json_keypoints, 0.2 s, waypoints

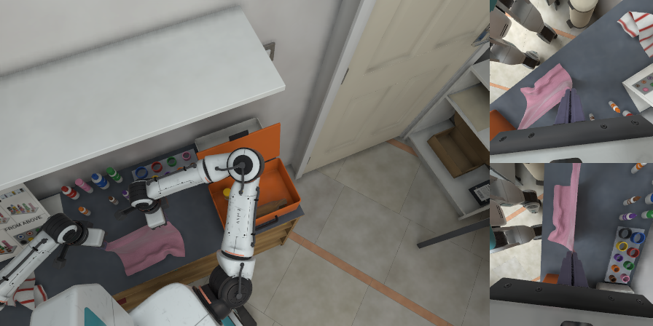R 379 -203 195, -1 0 -100, 94 -33 -1, 2. L 440 9 189, -1 0 -100, 71 71 0, 2. Base. Camera -13 -242 1281, 31 -26 -91, -65 -76 -1
{"right": {"points": [379.8, -203.1, 315.1, 368.4, -199.8, 195.2, 389.1, -207.0, 195.0]}, "left": {"points": [440.5, 8.3, 308.7, 447.3, 16.3, 188.7, 431.8, 0.9, 188.8]}, "base": [0.0, 0.0, 0.000]}

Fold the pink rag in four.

{"right": {"points": [399.9, -211.1, 296.9, 388.5, -207.5, 176.9, 410.1, -215.1, 176.8]}, "left": {"points": [460.2, 1.8, 290.8, 467.9, 9.9, 170.8, 451.9, -6.1, 170.9]}}
